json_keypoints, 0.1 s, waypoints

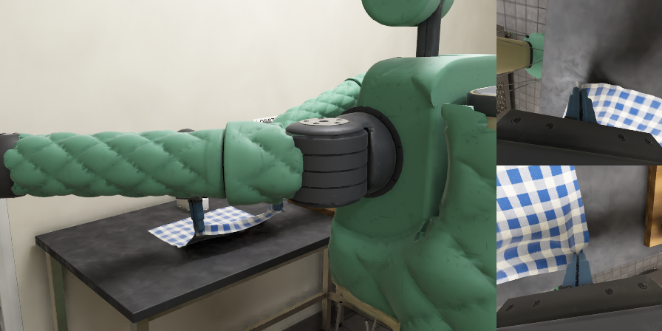R 588 -135 89, 1 -20 -98, 1 -98 20, 2. L 599 134 90, -20 0 -98, 98 2 -20, 2. Base. Camera -460 851 583, 74 -62 -25, -64 -77 -1
{"right": {"points": [587.6, -111.2, 206.7, 588.3, -124.4, 87.0, 588.6, -146.0, 91.3]}, "left": {"points": [623.8, 133.9, 207.7, 610.3, 134.6, 87.9, 588.5, 134.1, 92.5]}, "base": [0.0, 0.0, 0.000]}

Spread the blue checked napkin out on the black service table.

{"right": {"points": [558.4, -94.7, 178.9, 559.4, -123.7, 62.0, 559.8, -142.6, 68.5]}, "left": {"points": [619.0, 134.1, 179.4, 591.9, 134.4, 61.9, 568.1, 134.0, 70.0]}, "base": [0.3, 0.0, 0.000]}
